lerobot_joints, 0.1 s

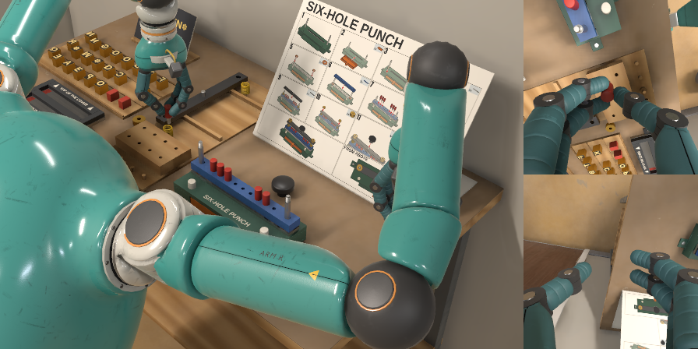R joints 153 112 -93 111 -66 112 109, 382 -413 212, 0 0 -100, -25 97 0, 40, tips 0 -29 146, 12 28 146, -12 28 146. L joints 129 64 -60 127 -62 99 -106, 353 103 160, 0 0 -100, -93 36 0, 2, tips 0 10 145, 12 -10 147, -12 -8 146. Torso joints 348. Base. Camera -308 -796 909, 55 54 -64, 71 -71 1
{"right_j1.pos": 152.5, "right_j2.pos": 112.1, "right_j3.pos": -92.6, "right_j4.pos": 111.2, "right_j5.pos": -66.1, "right_j6.pos": 112.4, "right_j7.pos": 109.1, "right_grip.pos": 32, "right_thumb_x.pos": 0.0, "right_thumb_y.pos": -29.0, "right_thumb_z.pos": 145.6, "right_index_x.pos": 11.5, "right_index_y.pos": 28.2, "right_index_z.pos": 146.5, "right_middle_x.pos": -11.5, "right_middle_y.pos": 28.2, "right_middle_z.pos": 146.5, "left_j1.pos": 128.5, "left_j2.pos": 64.4, "left_j3.pos": -60.4, "left_j4.pos": 126.6, "left_j5.pos": -61.9, "left_j6.pos": 99.4, "left_j7.pos": -105.6, "left_grip.pos": 2, "left_thumb_x.pos": 0.0, "left_thumb_y.pos": 10.1, "left_thumb_z.pos": 145.5, "left_index_x.pos": 11.5, "left_index_y.pos": -10.0, "left_index_z.pos": 146.7, "left_middle_x.pos": -11.5, "left_middle_y.pos": -7.8, "left_middle_z.pos": 146.5, "t1.pos": 347.8, "forward.pos": 0.0, "left.pos": 0.0, "turn_left.pos": 0.0}

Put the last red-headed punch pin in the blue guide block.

{"right_j1.pos": 152.5, "right_j2.pos": 112.2, "right_j3.pos": -92.6, "right_j4.pos": 111.2, "right_j5.pos": -66.1, "right_j6.pos": 112.3, "right_j7.pos": 109.1, "right_grip.pos": 32, "right_thumb_x.pos": 0.0, "right_thumb_y.pos": -29.3, "right_thumb_z.pos": 145.7, "right_index_x.pos": 11.5, "right_index_y.pos": 28.4, "right_index_z.pos": 146.8, "right_middle_x.pos": -11.5, "right_middle_y.pos": 28.4, "right_middle_z.pos": 146.7, "left_j1.pos": 131.5, "left_j2.pos": 54.6, "left_j3.pos": -63.0, "left_j4.pos": 120.8, "left_j5.pos": -63.9, "left_j6.pos": 98.2, "left_j7.pos": -103.2, "left_grip.pos": 0, "left_thumb_x.pos": 0.0, "left_thumb_y.pos": 5.0, "left_thumb_z.pos": 143.4, "left_index_x.pos": 11.5, "left_index_y.pos": -4.3, "left_index_z.pos": 144.4, "left_middle_x.pos": -11.5, "left_middle_y.pos": -3.7, "left_middle_z.pos": 144.7, "t1.pos": 347.9, "forward.pos": 0.0, "left.pos": 0.0, "turn_left.pos": 0.0}
